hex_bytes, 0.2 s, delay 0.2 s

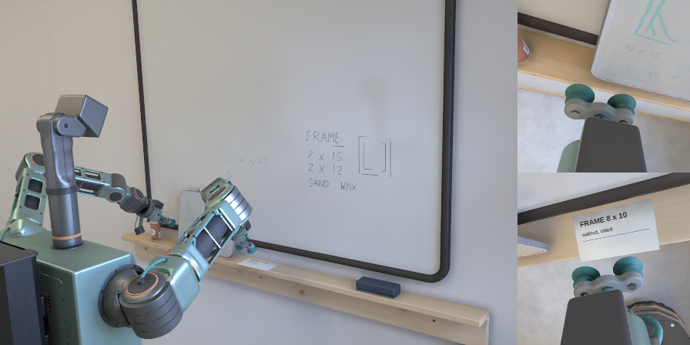R -63 554 1722, 25 82 52, 82 10 -56, 40. L -353 514 1930, 50 61 61, 78 -2 -62, 40. Camera 1592, -1 17 98, 100 4 0

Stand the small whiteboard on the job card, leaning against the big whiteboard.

85B63A7A47A99B17D20007FC803801808805809000
